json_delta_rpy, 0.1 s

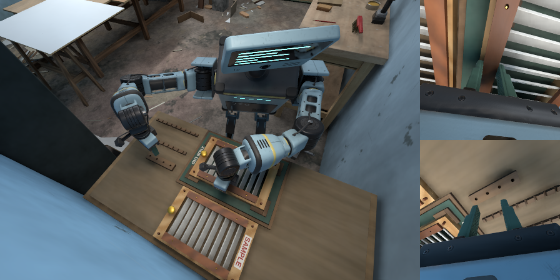R 480 -399 1007, 0 0 -100, -55 -84 0, 40. L 561 -76 930, 0 1 -100, -95 31 0, 26. Base. Camera 832 -50 1675, -54 -14 -83, -17 98 -6

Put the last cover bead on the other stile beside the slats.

{"left": {"position": {"x": 0.0, "y": 0.3, "z": -3.6}, "grip": 0.01}}
